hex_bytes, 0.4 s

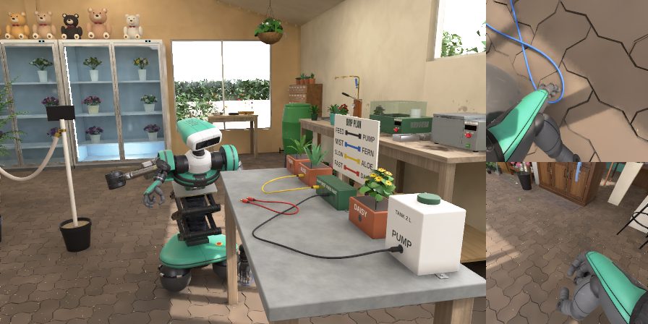R -450 572 1632, 34 88 -32, -88 18 -44, 13, tips 17 27 107, 17 67 108, 6 43 75, -10 40 66, -21 39 60. L 4 1266 2067, -1 74 -67, -1 -67 -74, 96, tips 15 36 106, 21 -130 106, 4 -131 108, -13 -131 105, -31 -125 83. Base. Camera 1324, 0 21 98, 100 2 0

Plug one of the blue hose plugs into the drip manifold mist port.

800800800800800800DC98008008008008008008008008008008008008008008007FE81F81F7DA80A80A000800800800800800800800800800800800800800800800800800800
